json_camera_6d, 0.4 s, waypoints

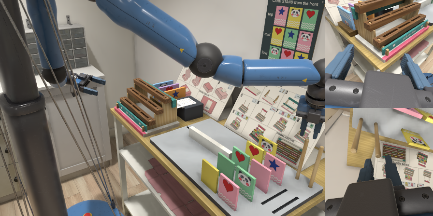R 466 77 876, 14 77 63, -86 -22 46, 26. L -333 -109 1465, 95 30 -5, -22 60 -77, 94. Base. Camera 666, -1 -90 -44
{"right": {"position": [0.466, 0.077, 0.876], "rotation": [-0.488, 0.602, -0.632, -0.862, -0.218, 0.458], "gripper": 0.026}, "left": {"position": [-0.333, -0.109, 1.465], "rotation": [0.199, -0.745, -0.637, -0.223, 0.599, -0.769], "gripper": 0.094}, "base": [0.000, 0.000, 0.000]}

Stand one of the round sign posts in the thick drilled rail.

{"right": {"position": [0.466, 0.113, 0.894], "rotation": [-0.488, 0.602, -0.632, -0.862, -0.217, 0.459], "gripper": 0.026}, "left": {"position": [-0.333, -0.109, 1.465], "rotation": [0.199, -0.745, -0.637, -0.223, 0.599, -0.769], "gripper": 0.094}, "base": [0.000, 0.000, 0.000]}
